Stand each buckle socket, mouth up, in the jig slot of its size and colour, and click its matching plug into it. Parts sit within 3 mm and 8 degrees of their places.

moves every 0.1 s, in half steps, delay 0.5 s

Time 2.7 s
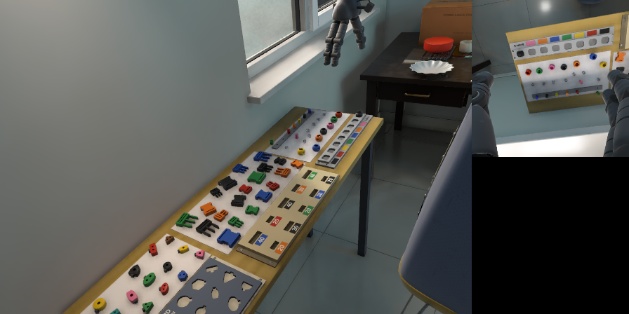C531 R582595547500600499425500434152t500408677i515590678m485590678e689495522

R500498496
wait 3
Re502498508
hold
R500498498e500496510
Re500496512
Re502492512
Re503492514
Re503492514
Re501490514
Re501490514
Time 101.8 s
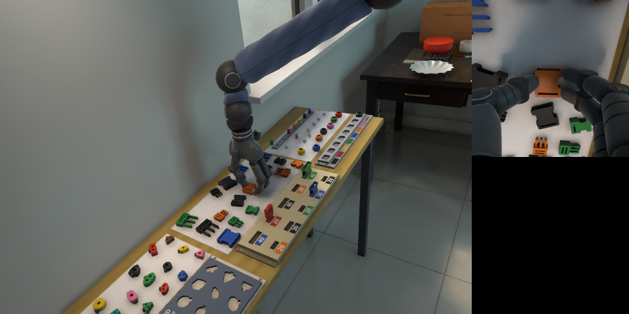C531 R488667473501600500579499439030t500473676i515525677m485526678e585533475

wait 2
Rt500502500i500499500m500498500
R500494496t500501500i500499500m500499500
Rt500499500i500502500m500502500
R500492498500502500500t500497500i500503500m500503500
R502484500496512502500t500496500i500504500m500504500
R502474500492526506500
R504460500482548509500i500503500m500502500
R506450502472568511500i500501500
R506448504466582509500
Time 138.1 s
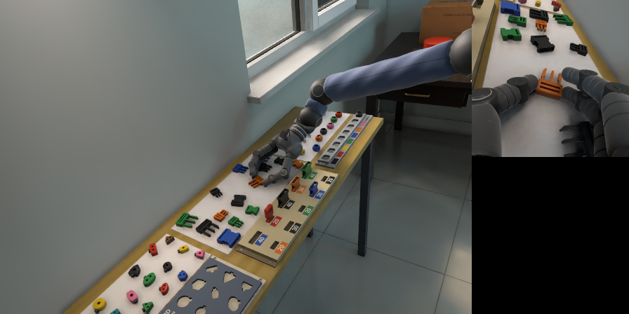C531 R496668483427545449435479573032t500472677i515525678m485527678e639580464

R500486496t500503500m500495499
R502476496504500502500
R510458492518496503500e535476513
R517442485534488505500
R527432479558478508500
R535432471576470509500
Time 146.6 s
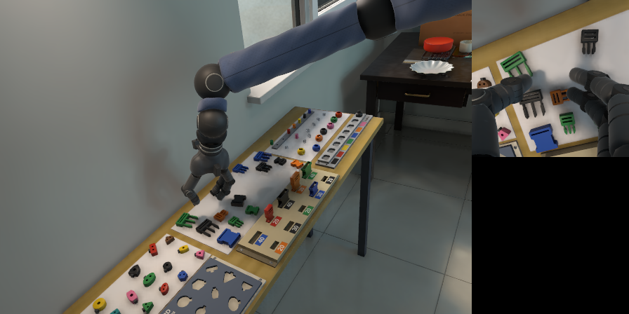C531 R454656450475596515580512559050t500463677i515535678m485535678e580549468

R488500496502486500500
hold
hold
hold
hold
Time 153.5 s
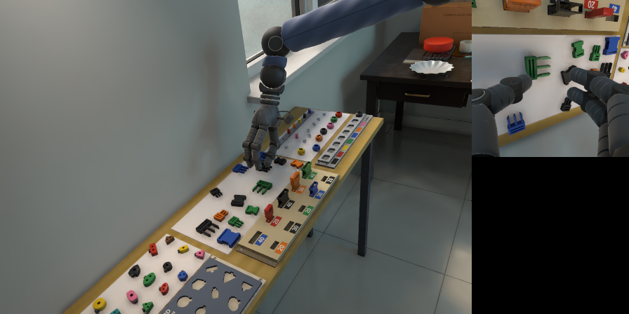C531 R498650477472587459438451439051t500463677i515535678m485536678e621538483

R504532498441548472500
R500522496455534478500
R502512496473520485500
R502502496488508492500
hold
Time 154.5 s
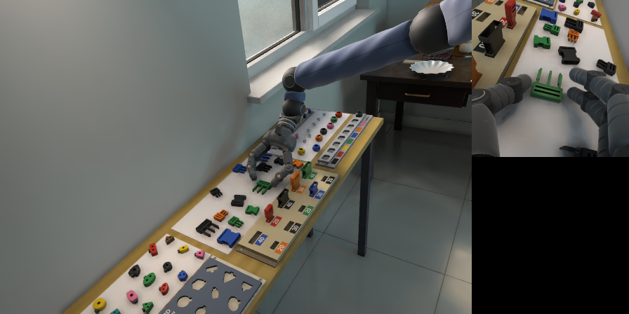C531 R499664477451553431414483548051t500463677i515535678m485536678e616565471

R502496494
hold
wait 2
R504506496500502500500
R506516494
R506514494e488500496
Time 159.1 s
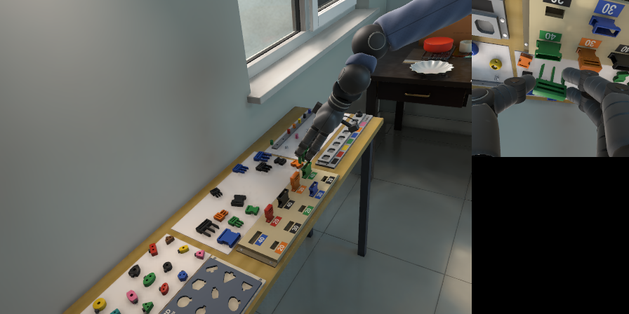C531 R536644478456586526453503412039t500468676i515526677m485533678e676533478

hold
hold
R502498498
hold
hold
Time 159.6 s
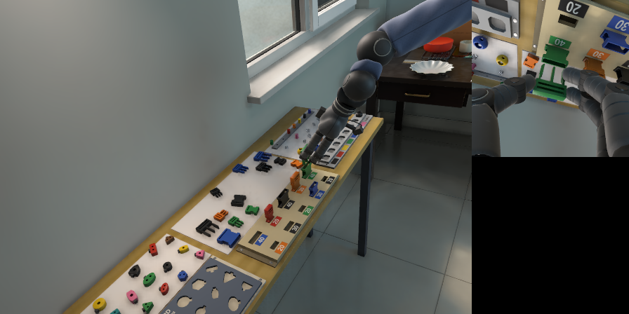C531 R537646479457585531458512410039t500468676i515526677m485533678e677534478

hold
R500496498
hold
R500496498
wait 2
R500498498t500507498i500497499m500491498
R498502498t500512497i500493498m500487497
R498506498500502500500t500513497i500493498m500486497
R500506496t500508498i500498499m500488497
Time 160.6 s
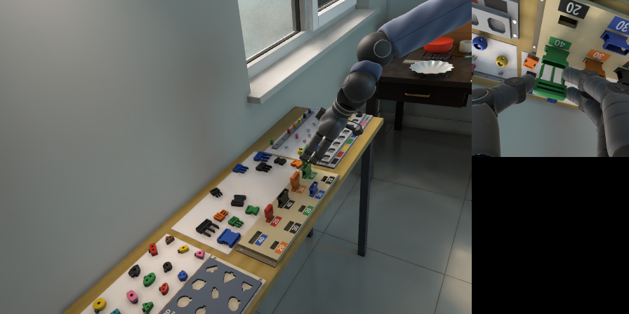C531 R537646479457585531458511410039t500468676i515526677m485533678e677534478

R500506496t500503499i500503501m500491498
R500506496m500490498
R500506498i500503501
R500508498m500491498
R500508496
R500508496
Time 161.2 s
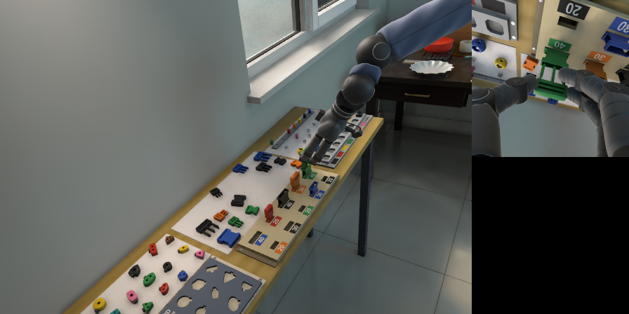C531 R537648479457585531457511410034t500470676i515520676m485534678e676535478

R500506498
R502506498
R502508498
R500508496
R500508496
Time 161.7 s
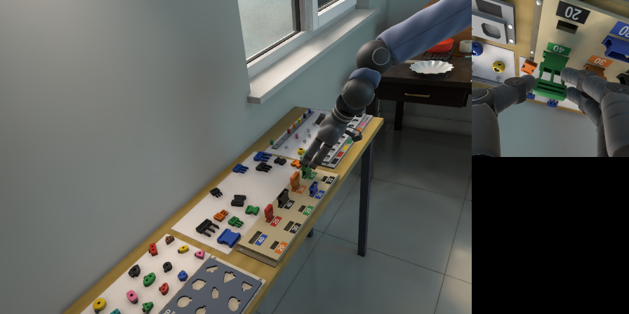C531 R537651479457585531457511410037t500468676i515523677m485533678e676537478

R500508498
R500508498
R500506498
R502506498
R502506498
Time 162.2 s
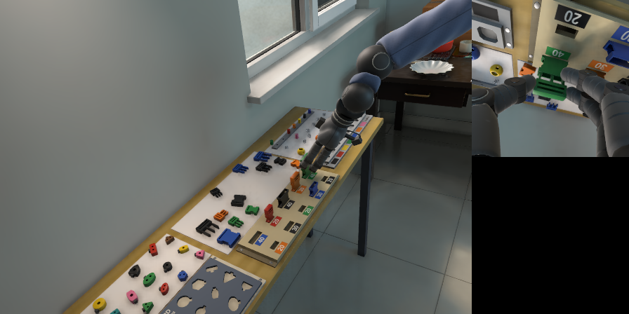C531 R537654479457585531457511410037t500468676i515523677m485533678e675538477

R500508496
R500496498t500507499i500499500m500491498
Rm500491498
hold
hold
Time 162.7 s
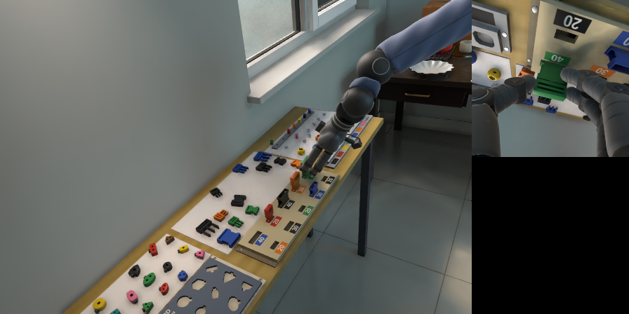C531 R537657479457585531457511410037t500468676i515523677m485533678e675539477

hold
hold
R500500496t500505499i500501500m500492498
R500504496
hold
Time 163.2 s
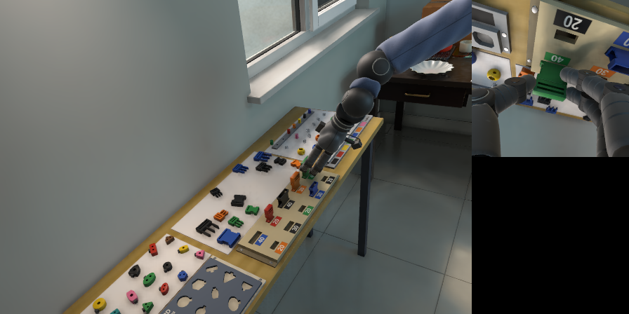C531 R537657479457585531457511410036t500468677i515522677m485532678e675540477

Rt500507498m500491498
Rt500508498i500498500m500490498
Rt500510497i500497499m500489497
Rt500508498m500491498
R502500498t500502500i500501500m500497500
R502498498t500499500i500503501m500501500
Rt500497500i500505501m500502500
R500496498t500496500i500505501m500503500
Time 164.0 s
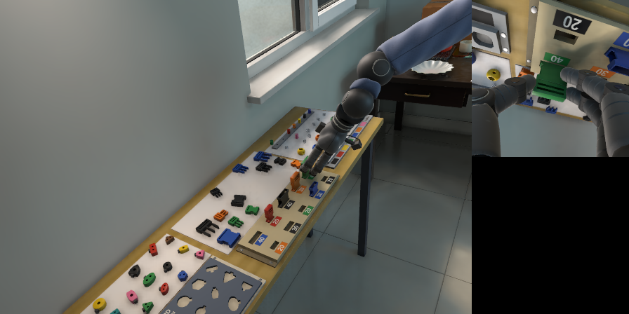C531 R537657479457585531457511410036t500468676i515522677m485532678e675540477

R500486498t500496500i500505500m500503500
R500472498t500498500i500506500m500502500
R500460498500500498500t500499500i500507501m500499500
R496454502498500496500i500506501
R487454515494498490500i500505501m500499500
R475458533489498484500t500504500i500496500m500496500
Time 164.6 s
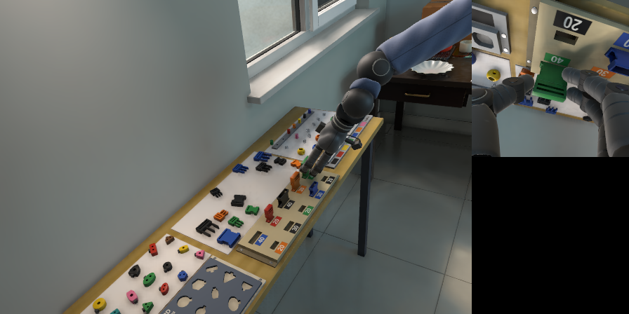C531 R537657479457585531457511410043t500465676i515526677m485535678e675540477

R464474549483498475500t500505500i500495500m500490500
R456490562477500469500t500505500m500495500
R450506566475500465500t500505500i500495500m500495500
R450520566477498465500t500505500m500496500e346524512
R454532558479498467500t500502500i500499500m500498500e344522504
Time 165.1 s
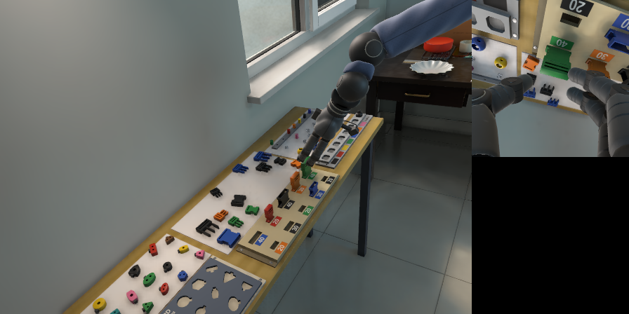C531 R535647481461587528458511410048t500464677i515534678m485535678e674537478

R458542552481498471500t500501500i500499500m500498500e346514498
R467548537485498477500t500503499i500497499m500497499e366500495
R479548525491500484500t500501500i500499500m500499500e396488496
R490540510498500492500t500503500i500498500m500498500e438494494
R498526502t500500501i500500501m500501501e466504495
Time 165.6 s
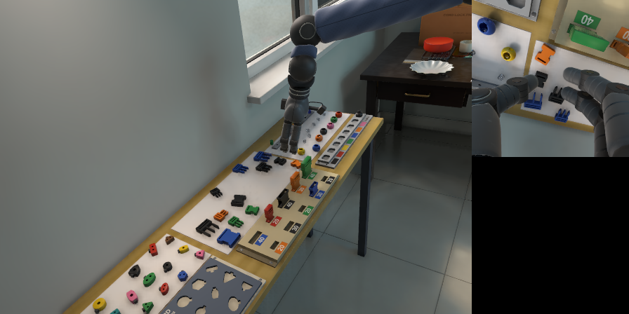C531 R524649499486599509462503407032t500472676i515526678m485526678e645541482

R502512498m500501500
Rt500499500i500501500
R502498498500500500500
R500498498
hold
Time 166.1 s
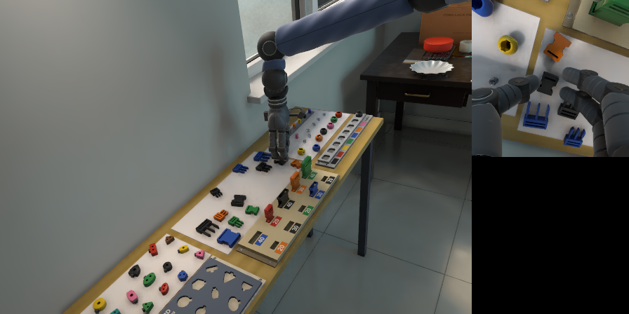C531 R518662506502600498464499407028t500474676i515525678m485524678e616541481

hold
R500504496
R500514496
R500518496
R500514498
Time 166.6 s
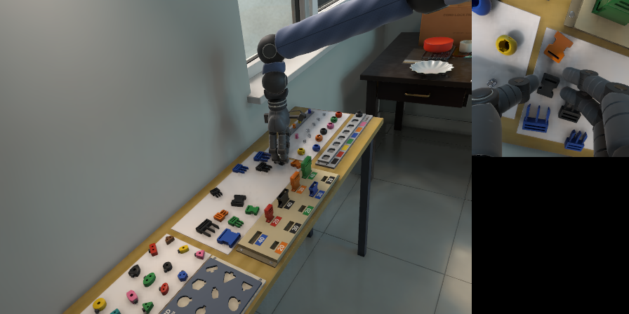C531 R518663506502600498464499407029t500473677i515525678m485525678e615541481

R500508498
R500502496
R500500496
hold
Rt500504500i500495500m500495500
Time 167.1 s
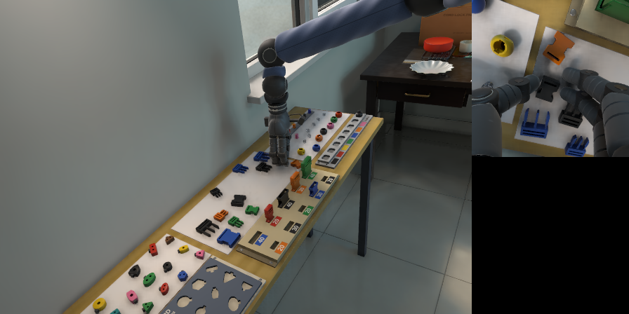C531 R518667506502600498464499407029t500473676i515525678m485525678e614543480

hold
Rt500504500i500495500
Rt500504500i500495500m500495500
Rt500501500i500499500m500499500
Rt500503499i500499499m500497499
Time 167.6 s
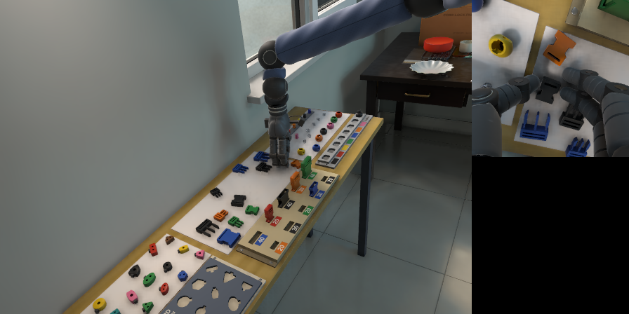C531 R518668506502600498464499407029t500474676i515525678m485525678e614543480

hold
Rt500505499i500498500m500496499
Rt500504499
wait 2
R502498496
R502496496
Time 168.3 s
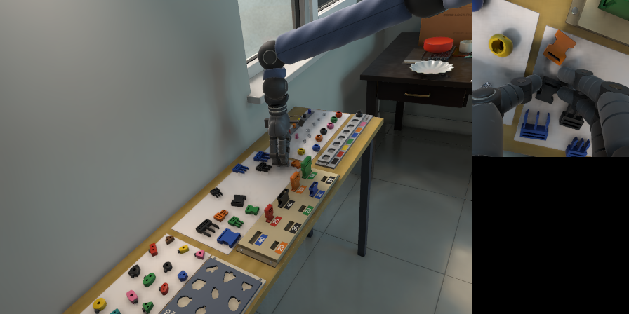C531 R517668506502600498464499407020t500477676i515518677m485522678e614543480

R500488496500502500500
R498480494500506500500
R489468486500520500500
R479462477502538500500e480486503
R469468467502558498500e472486499
R463480461502570500500m500494498e468500495
R458490458500578500500e467522487
R456494456500582500500e465530483
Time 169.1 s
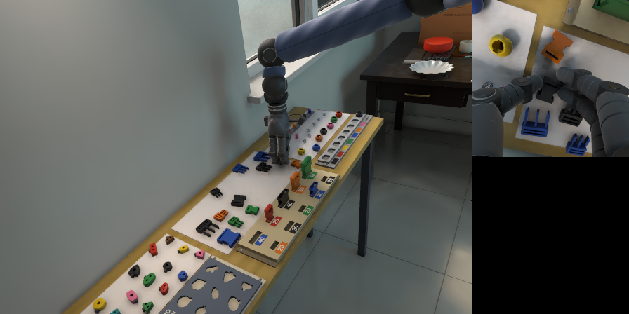C531 R517666506502600498460499408019t500478676i515517678m485522678e614543480

R456502452500586500500e463532481
R454510450502588500500e461534479
R452514450500590500500
R452520450500592500500
R450522450500592502500
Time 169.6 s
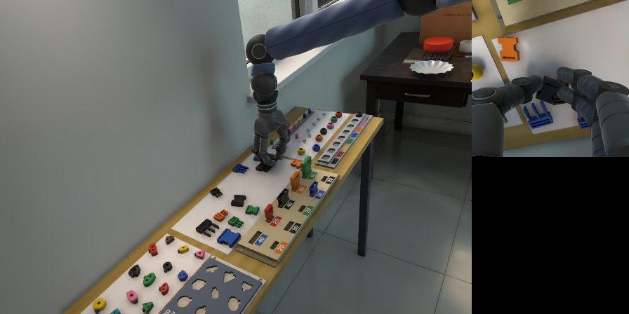C531 R507660497501600499415500448019t500478676i515517678m485522678e610542480

R460520457500574502500e463526479
R475512471500550500500e470502491
R487504484500528500500e480494497
hold
hold
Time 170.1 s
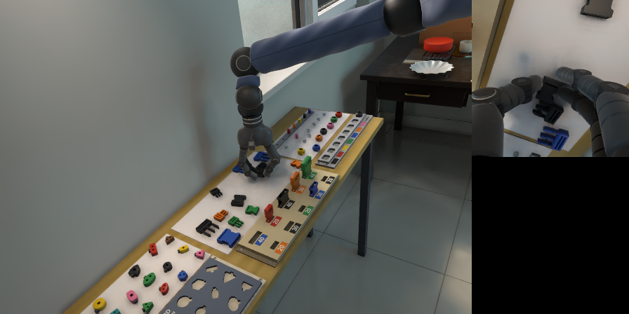C531 R494664483500600499404500529019t500478676i515517678m485522678e600551474

hold
R500496496m500495499e494494500
R500494496t500501500m500498500e492488502
Rt500499500m500501500e492486502
R500492498t500498500i500502500m500502500
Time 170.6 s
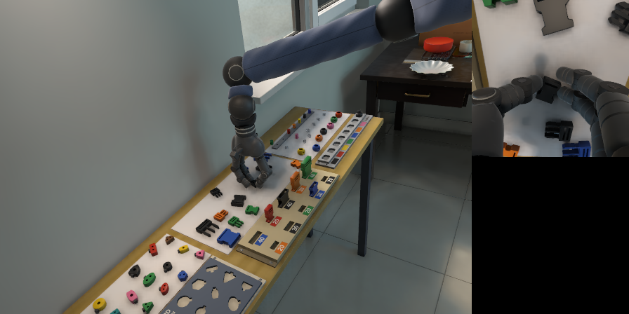C531 R489668478499600499419500559019t500478676i515517678m485522678e594553472

R502488500498500504500t500497500i500504500m500503500e510492506
R504484500494502510500t500496500i500505500m500504500e530496511
R508484502487502521500i500508500e561504516
R512490504481500529500t500499500i500505500m500500499e585512517
R514494507477500535500
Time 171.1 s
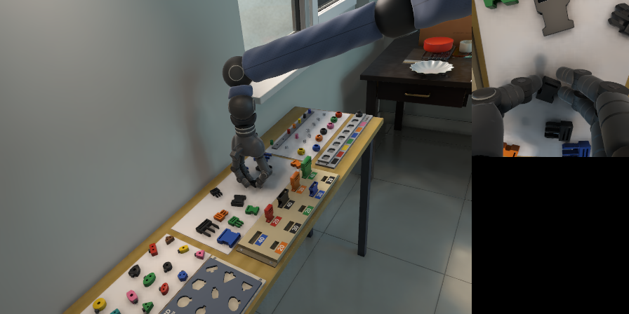C531 R489667478499600499419500559021t500476677i515517678m485523679e594551472

R512498508475502537500m500499500
R512498508475502539500
R510498506473500539500
R512500506473500539500
R512500506473502539500
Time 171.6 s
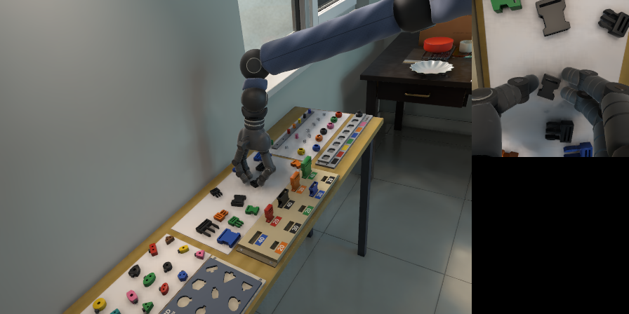C531 R490665479483598488420493560030t500473677i515525678m485526678e606550476

R514500507473502539500
R512502506473502539500
R512502506475502539500
R512502506475500539500e517540477
R512502506475500537500e503540478
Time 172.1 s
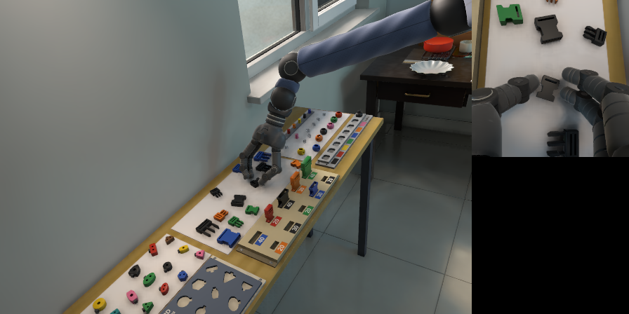C531 R493665480453582467425482564030t500473677i515525678m485525678e630557477

R510502504477502533500
R508502502483502525500
R506500500489500514500
R502498498494500508500
hold
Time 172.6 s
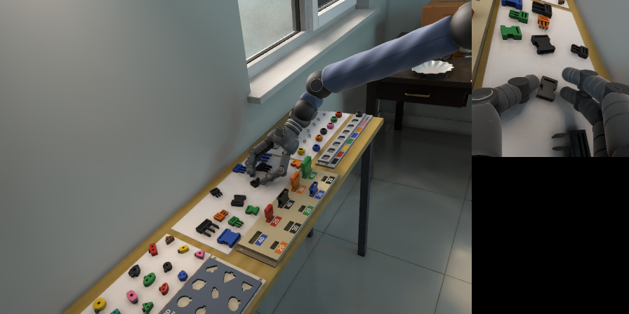C531 R495665482430552451433474569030t500473677i515525678m485525678e641566472

hold
hold
R502508498500498498500
R500516498500496498500
R498512496
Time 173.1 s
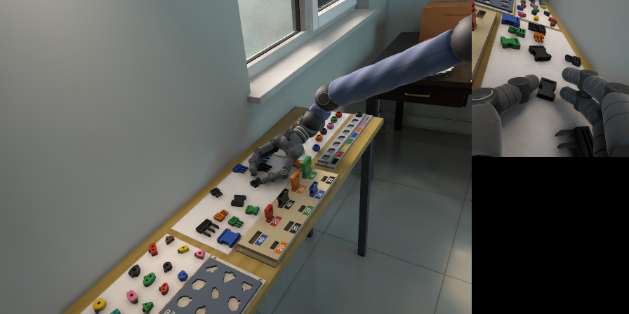C531 R496665483423534446437472573030t500473677i515525678m485525678e641573468

R498506496
hold
R502500496
hold
Rt500504500i500496500m500494500
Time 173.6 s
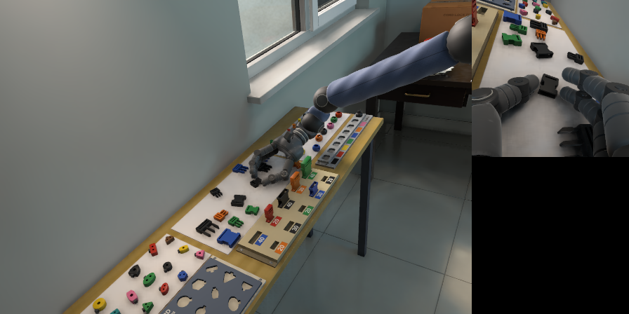C531 R496667483424534445436473572030t500473677i515525678m485525678e639573468

Rt500504500
Rt500504500i500496500m500494499
Rt500499500i500496500m500499499
Ri500496500
Rt500501500i500500501
Rt500503499i500500499m500496499
